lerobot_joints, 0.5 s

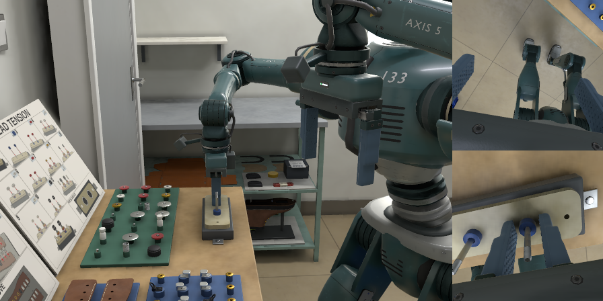R joints 85 80 -102 135 -102 79 -100, 302 -299 49, 0 0 -100, -40 -91 0, 26. L joints 120 54 -90 116 118 -104 65, 359 211 300, 0 0 -100, 0 -100 0, 110. Torso joints 412. Base. Camera 772 729 518, -42 -86 -30, -90 44 -1
{"right_j1.pos": 85.4, "right_j2.pos": 80.4, "right_j3.pos": -101.7, "right_j4.pos": 135.0, "right_j5.pos": -102.3, "right_j6.pos": 79.1, "right_j7.pos": -100.3, "right_grip.pos": 24, "left_j1.pos": 120.4, "left_j2.pos": 53.6, "left_j3.pos": -89.9, "left_j4.pos": 115.6, "left_j5.pos": 117.5, "left_j6.pos": -103.8, "left_j7.pos": 65.5, "left_grip.pos": 100, "t1.pos": 411.8, "forward.pos": 0.0, "left.pos": 0.0, "turn_left.pos": 0.0}

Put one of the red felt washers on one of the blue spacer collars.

{"right_j1.pos": 87.8, "right_j2.pos": 66.1, "right_j3.pos": -97.0, "right_j4.pos": 118.1, "right_j5.pos": -95.3, "right_j6.pos": 82.3, "right_j7.pos": -103.7, "right_grip.pos": 35, "left_j1.pos": 120.3, "left_j2.pos": 53.7, "left_j3.pos": -89.9, "left_j4.pos": 115.7, "left_j5.pos": 117.4, "left_j6.pos": -103.7, "left_j7.pos": 65.4, "left_grip.pos": 100, "t1.pos": 412.4, "forward.pos": -0.1, "left.pos": -0.2, "turn_left.pos": 0.0}
